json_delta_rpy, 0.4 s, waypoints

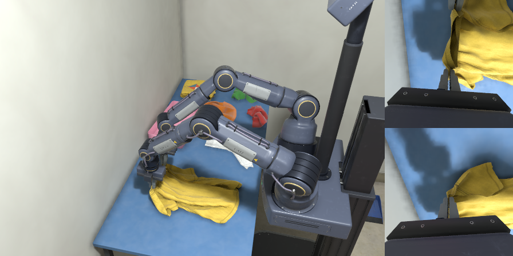R 632 -38 90, 9 7 -99, -100 0 -9, 3. L 632 106 88, 9 -9 -99, -100 0 -9, 4. Base. Camera 163 1032 1159, 23 -76 -60, -96 -27 -3

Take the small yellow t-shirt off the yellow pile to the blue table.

{"right": {"position": {"x": 36.4, "y": -0.3, "z": -40.0}, "rotation": {"roll": 0.0, "pitch": -0.2, "yaw": 0.0}, "grip": 0.01}, "left": {"position": {"x": 36.4, "y": -0.3, "z": -40.0}, "rotation": {"roll": 0.2, "pitch": 0.5, "yaw": -0.1}, "grip": 0.01}, "base": {"forward": -0.3, "left": 0.4, "turn_left": 0.0}}
